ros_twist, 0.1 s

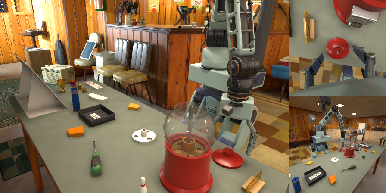R 272 291 56, 1 0 -100, 54 -84 1, 112. Base. Camera 864 665 486, -51 -78 -36, -84 55 0

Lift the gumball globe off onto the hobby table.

twist: {linear: {x: 0.025, y: 0.005, z: 0.213}, angular: {x: 0.00, y: 0.00, z: 0.00}}
gripper: {position: 0.112}
cmd_vel: {linear: {x: 0.000, y: 0.000}, angular: {z: 0.00}}
